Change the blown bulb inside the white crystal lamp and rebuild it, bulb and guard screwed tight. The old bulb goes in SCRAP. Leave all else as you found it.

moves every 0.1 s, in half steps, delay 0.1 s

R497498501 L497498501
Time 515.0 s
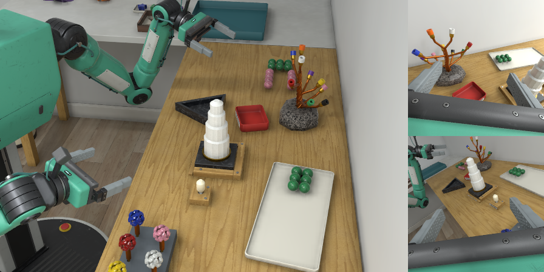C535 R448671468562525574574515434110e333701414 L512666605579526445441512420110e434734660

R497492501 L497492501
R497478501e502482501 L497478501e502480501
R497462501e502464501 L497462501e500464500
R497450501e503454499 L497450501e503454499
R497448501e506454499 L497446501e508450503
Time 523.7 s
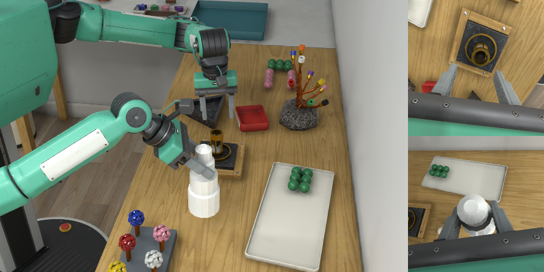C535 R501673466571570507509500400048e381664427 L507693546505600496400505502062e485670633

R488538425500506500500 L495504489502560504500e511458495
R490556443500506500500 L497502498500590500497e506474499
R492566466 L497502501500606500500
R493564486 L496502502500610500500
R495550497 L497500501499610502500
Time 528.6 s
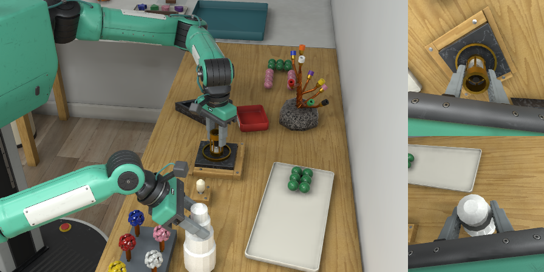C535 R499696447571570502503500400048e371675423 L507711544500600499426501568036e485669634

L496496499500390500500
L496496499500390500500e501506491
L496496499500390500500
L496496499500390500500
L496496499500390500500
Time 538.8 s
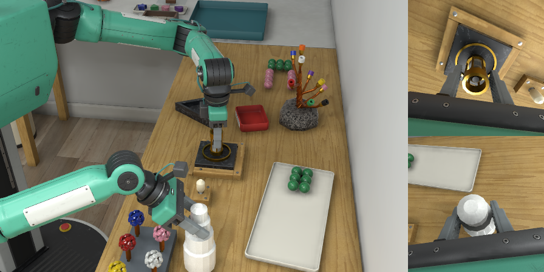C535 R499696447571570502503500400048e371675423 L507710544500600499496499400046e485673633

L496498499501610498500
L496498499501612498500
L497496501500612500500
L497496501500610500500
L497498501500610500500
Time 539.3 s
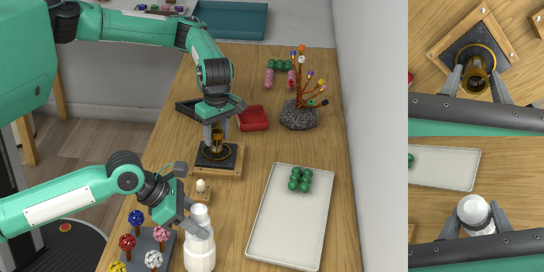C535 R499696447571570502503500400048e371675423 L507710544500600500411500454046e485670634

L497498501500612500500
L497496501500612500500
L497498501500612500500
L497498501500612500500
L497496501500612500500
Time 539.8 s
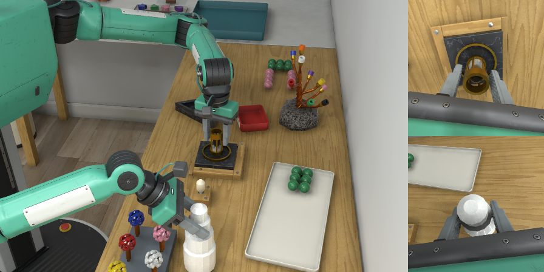C535 R499696447571570502503500400048e371675423 L507710544500600500415500553046e486667634

L496496499500610500500
L496496499500610500500
L497498501500610500500
L497498501500612500500
L497496501500612500500
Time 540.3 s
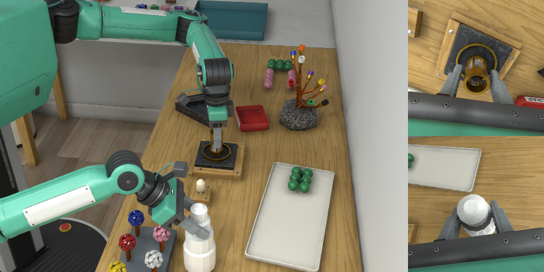C535 R499696447571570502503500400048e371675423 L506710544500600499503501600046e486665635

L497496501500600500500
L496498502500580500500
L496498502500554500500
L497496501500524500500
hold
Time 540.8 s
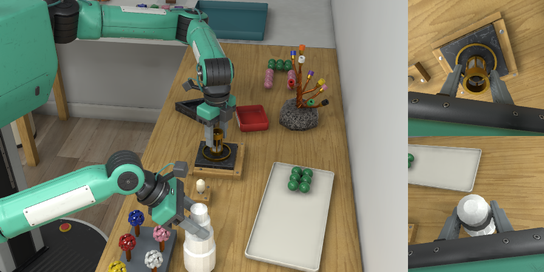C535 R499696447571570502503500400048e371675423 L506710544500600499569501573046e486663635

hold
L497498501500500500481
hold
hold
hold
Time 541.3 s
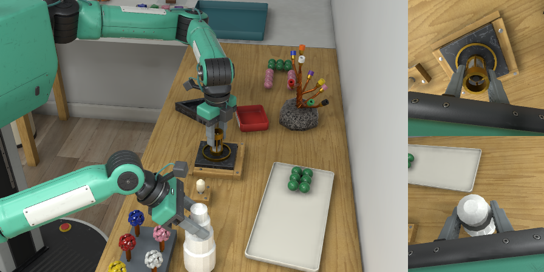C535 R499696447571570502503500400048e371675423 L506710544499600500569501572036e487663635

L497498501500474500500
L497498501500430500500
L497498501500400500500e501502496
L497498501500392500500
L496498499500392500500
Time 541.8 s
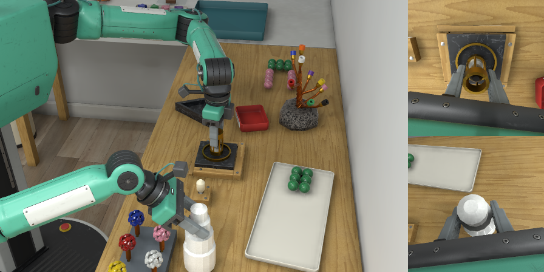C535 R499696447571570502503500400048e371675423 L507710544500600499522501597036e486664635

L496498499500390500500
L496498499500390500500
L496498499500390500500
L496498499500390500500
L496498499500390500500
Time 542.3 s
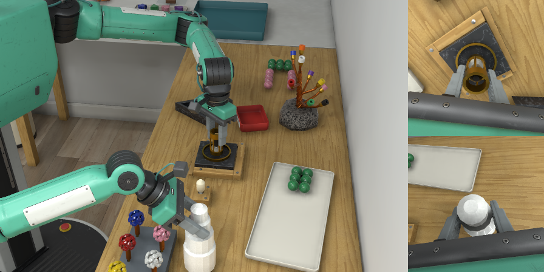C535 R499696447571570502503500400048e371675424 L507710544500600499428501570036e486666635

L496498499500390500500
L496498499500390500500
L497498498500390500500
L497498498500390500500
L497498498500390500500
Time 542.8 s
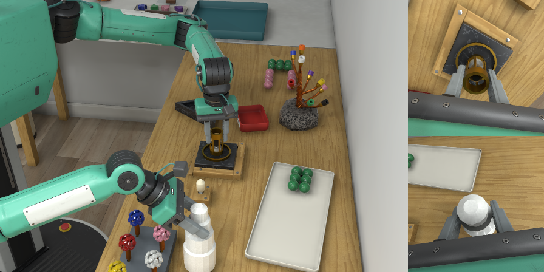C535 R499696447571570502503500400048e371675424 L506710544501600499403501474036e485668634

L498498499500390500500e501506491
L498498499499390502500
L498498499499390502500
L498498499500390500500
L498498499500390500500
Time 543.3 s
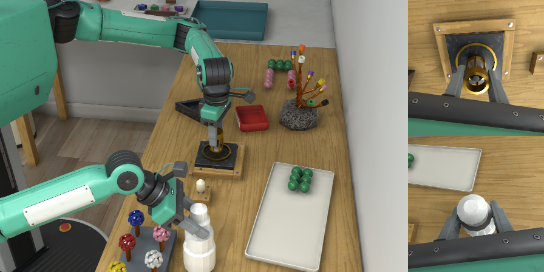C535 R499696447571570502503500400048e371675424 L506710544501600500472500404036e485671633

L498498499500390500500
L498498499500390500500
L497496501500390500500
L497496501500390500500
L497494501500390500500
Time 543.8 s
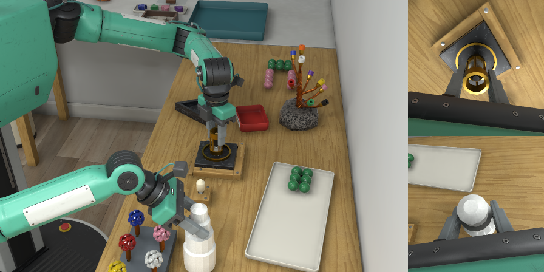C535 R499696447571570502503500400048e371675424 L506710544500600500568500426036e484674632

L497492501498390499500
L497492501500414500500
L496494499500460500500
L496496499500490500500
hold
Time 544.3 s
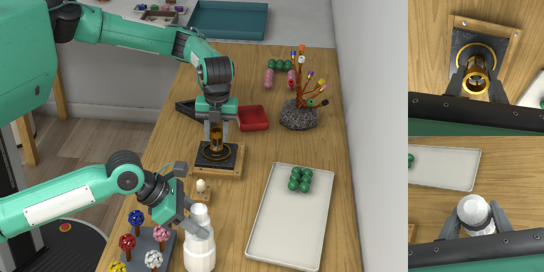C535 R499696447571570502503500400048e371675423 L506709544500600500599500487036e483678631

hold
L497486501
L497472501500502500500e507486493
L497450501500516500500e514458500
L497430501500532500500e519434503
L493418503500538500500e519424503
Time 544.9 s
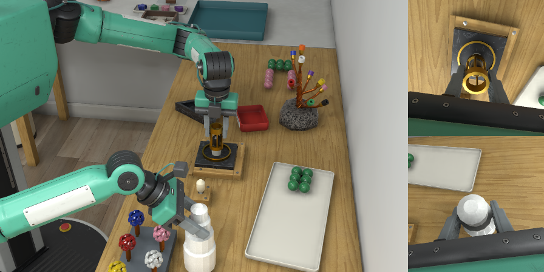C535 R499696447571570502503500400048e371675423 L506704544500600500598500482037e485673631

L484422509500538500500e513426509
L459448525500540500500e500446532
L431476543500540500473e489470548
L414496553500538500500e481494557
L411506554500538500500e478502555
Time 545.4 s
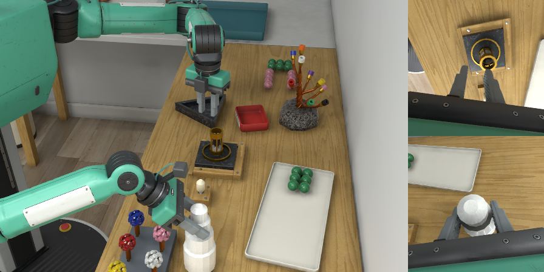C535 R499696447571570502504500400048e371675423 L498689549500600500585500448021e486657638

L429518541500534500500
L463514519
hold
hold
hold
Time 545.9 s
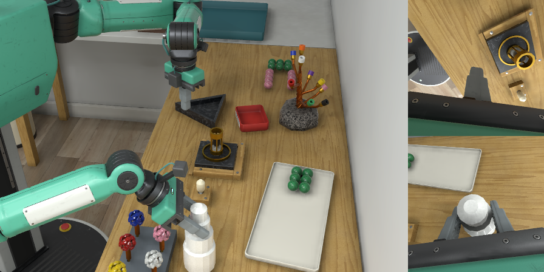C535 R499696447571570502503500400048e371675424 L485691558501600500572499430000e483657648

hold
L502498497500500500510
R496494499 L511502491500500500519
L527506482
L541510475500500500539
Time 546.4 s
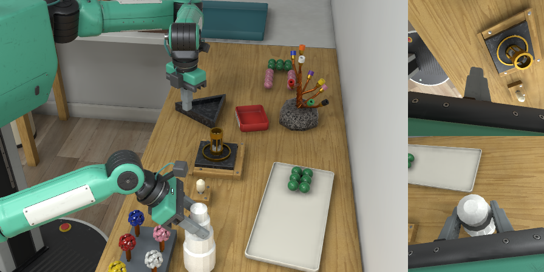C535 R499696447571570502503500400048e371675424 L487692556500600500572500430000e483658647

L554512466
L560514461498500499534
L557514461
L547512469499500497505
L531506480
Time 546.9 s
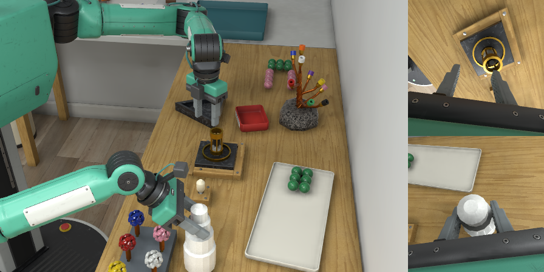C535 R499696447571570502503500400048e371675424 L501696547500600499572500430053e486660637

L516500487
L506498494500500500500
hold
hold
L497504501
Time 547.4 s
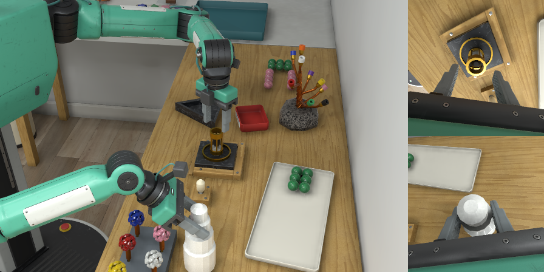C535 R499696447571570502503500400048e371675423 L506697544500600500572500430058e487661633

L497512501500500500495
L497524501
L497534501498498499496
L496540502
L496538502
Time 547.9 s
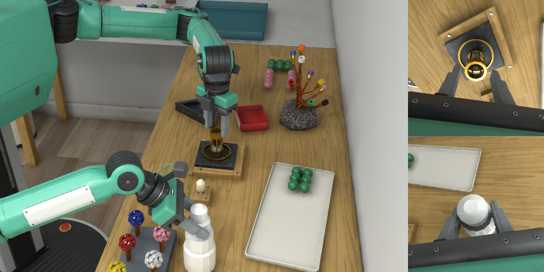C535 R499696447571570502503500400048e371675424 L506702544500600499572500431049e487663634

L497528501
L497516501
L496506499
hold
L497498501
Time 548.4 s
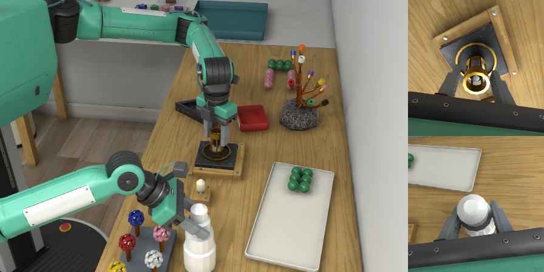C535 R499696447571570502503500400048e371675424 L506710544500600499572499431049e486666635

L497498501501500498477
hold
L497496501500500500500
hold
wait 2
L497494501500462500500
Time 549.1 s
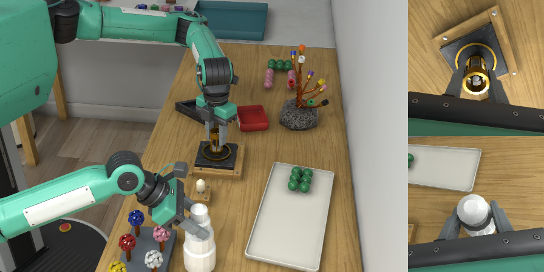C535 R499696447571570502503500400048e371675424 L506710544500600499572499431036e486666635

L497492501500428500500
L496492499500444500500
hold
hold
hold
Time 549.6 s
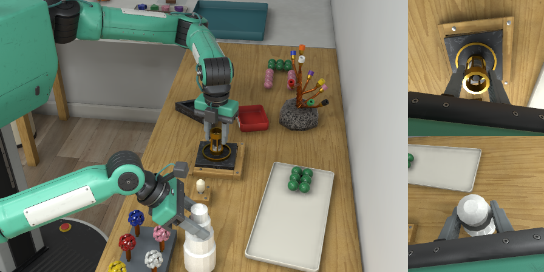C535 R499696447571570502503500400048e371675423 L506710544500600500591500459038e486667634

L497492501
L497490501
L497492501
L497494501e503492495
hold
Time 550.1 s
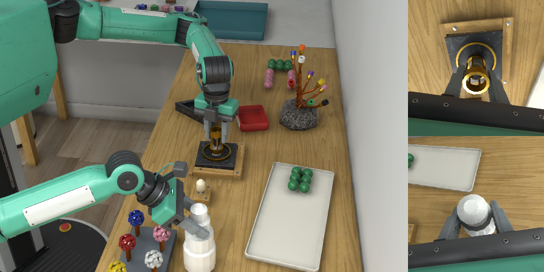C535 R499696447571570502503500400048e371675423 L506708544500600500592499460037e486666634

hold
L496496499
hold
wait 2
L497486501
L497470501500502500500
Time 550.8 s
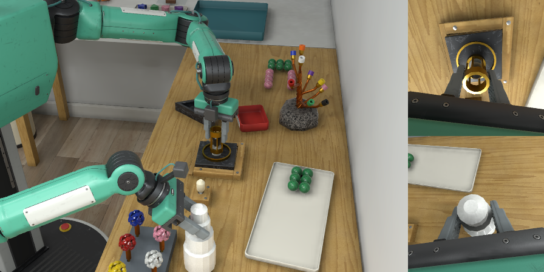C535 R499696447571570502503500400048e371675424 L506708544500600500591500460037e486665634

L497448501500516500500
L496430502500530500500
L492420504500538500500
L483422508500540500500e506460502
L457446524500538500500e499458523
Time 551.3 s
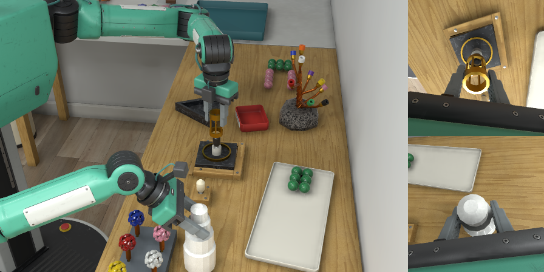C535 R499696447571570502503500400048e371675424 L506692544500600499580499440037e487660634

L428476543500538500500e488474547
L413498555500540500500
L411508554500540500500
L421528546502538501500
L438548535502538501500
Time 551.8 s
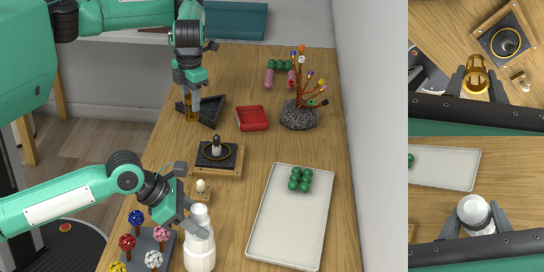C535 R499696447571570502503500400048e371675423 L487689556501600499553499415037e484654646

L460564524499538502500
L477574513499538502500
L488578507500540500500
L494570501501540498500
L496552499500538500500
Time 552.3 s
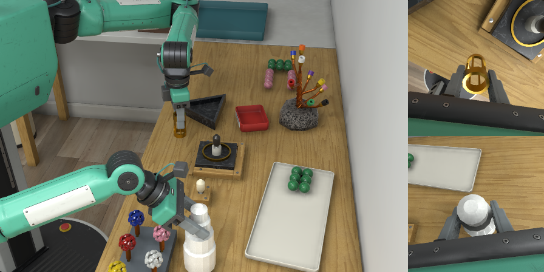C535 R499696447571570502503500400048e371675424 L480709561500600500518500402037e479659654

L496530499500536500500
L497512501498522499500
hold
L497496501
hold
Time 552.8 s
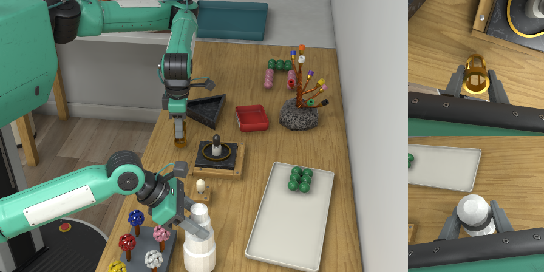C535 R499696447571570502503500400048e371675424 L480715561500600499498499400037e478662655

L496498499
L496504499
L497512501
L497514501
L497514501500500500515
L497508501
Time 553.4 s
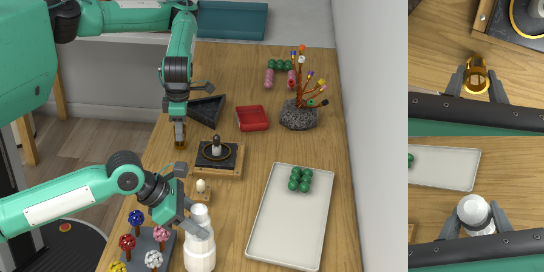C535 R499696447571570502503500400048e371675424 L480718561500600499498499400037e478663655

hold
hold
hold
hold
hold
L496486499501518498500e506488494
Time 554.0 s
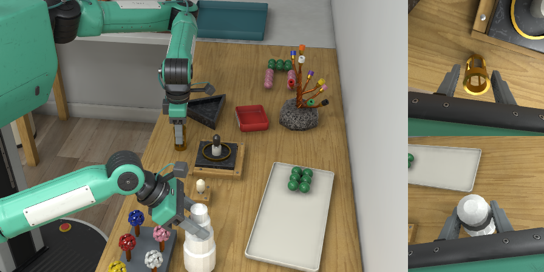C535 R499696447571570502503500400048e371675424 L480719561500600499498499400052e478663655

L496472499501534498500e507484493
L497450501500538500500
L498430499500538500500
L507418493500540500500
L520420485500540500497
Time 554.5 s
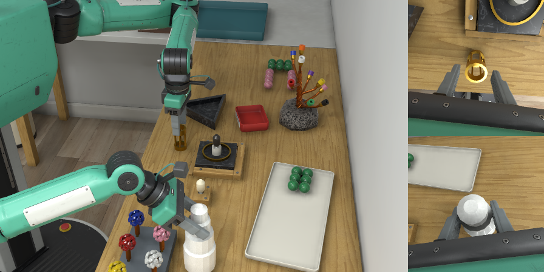C535 R499696447571570502503500400048e371675424 L480709561500600499472499404052e479659654

L544442470500538500500
L567466458500538500500
L579486450500538500500
L583496447500540500493
L572514454499540497500
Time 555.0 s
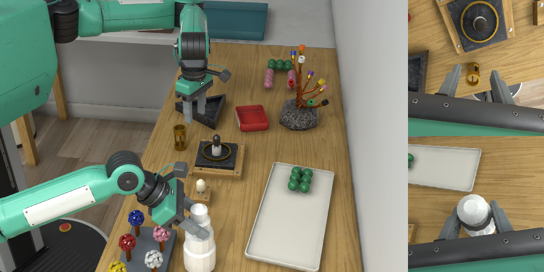C535 R499696447571570502503500400048e371675424 L494696552499600499439499421049e485656644

L552530465499538497494
L527548482499538497500
L509556494499538497500
L500546500498538499500e498512499
L497530501500544500500e501504496
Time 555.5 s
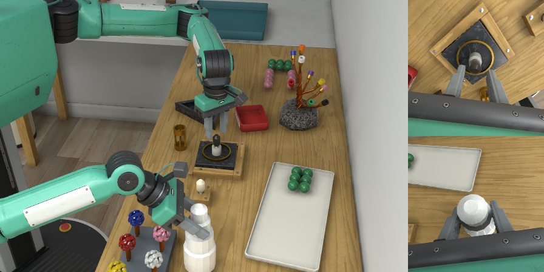C535 R499696447571570502503500400048e371675423 L506706544500600500415500448036e487660635

L497514501500568500500
L496506499500594500497
L496502502498604499500
L496500502498608499500
L497500501500608500500
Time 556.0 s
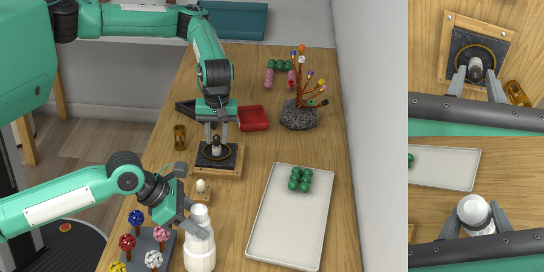C535 R499696447571570502503500400048e371675423 L506711544500600499401500515033e487660635

L496502499500608500500
L496502499500608500500
L497500501500608500500e502494497
L497500501500608500500
L497500501500608500500
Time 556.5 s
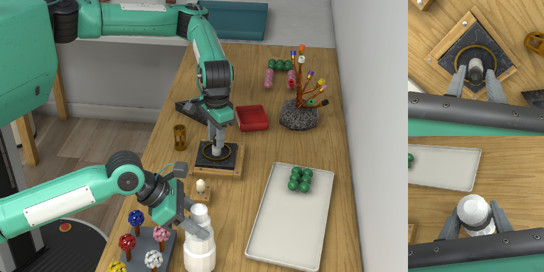C535 R499696447571570502503500400048e371675424 L506712544500600500461500592033e487659635

L497502501500608500500
L497502501498608499500
L497502501498608499500
L497500501501600498500e504492491
L497500501501562498500
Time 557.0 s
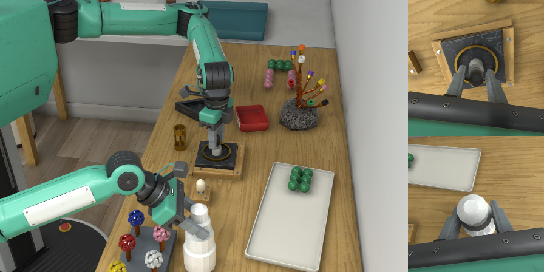C535 R499696447571570502503500400048e371675424 L506713544500600499557501582033e487658636

L497498501500522500500
L497498501500504500500
L497496501500500500478
hold
hold
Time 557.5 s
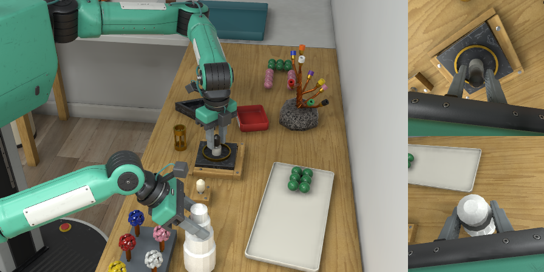C535 R499696447571570502503500400048e371675424 L506713544500600500578500563021e487657635

hold
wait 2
L496496499500454500500
L496496499500408500500
L496496499500390500500
L496496499500388500500
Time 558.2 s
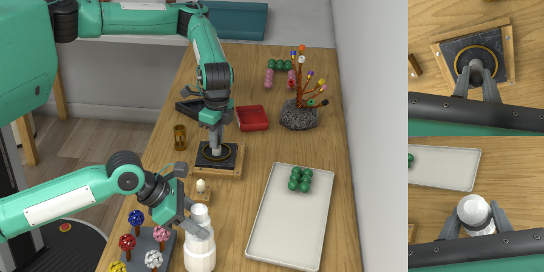C535 R499696447571570502503500400048e371675424 L506713544500600500544500590020e487658635

L496496499500388500500
L496496499500388500500e502502494
L496496499500388500500
L496496499500388500500
L496496499500388500500
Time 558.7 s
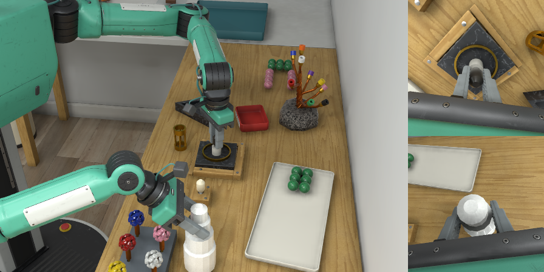C535 R499696447571570502503500400048e371675423 L506713544500600499444500583020e487659635

L496496499500390500500
L496496499500388500500
L496496499500388500500
L496496499500388500500e502502494
L496496499499388502500
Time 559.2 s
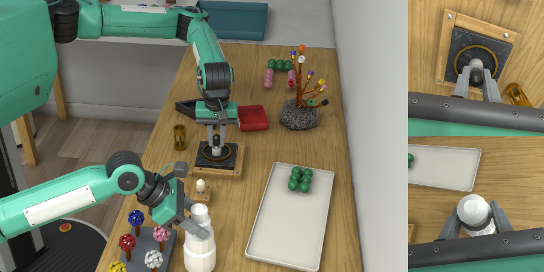C535 R499696447571570502503500400048e371675423 L507713544500600499400500493020e487662635

L496496499499388502500
L496496499500388500500
L496496499500388500500
L496496499499390502500
L496496499499390502500
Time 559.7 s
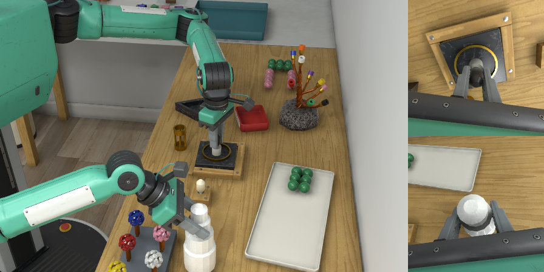C535 R499696447571570502503500400048e371675423 L507713544500600500456500410020e486663635

L496496499500388500500
L496496499500388500500e501504496
L496496499500388500500
L496496499500388500500
L496496499498396499500
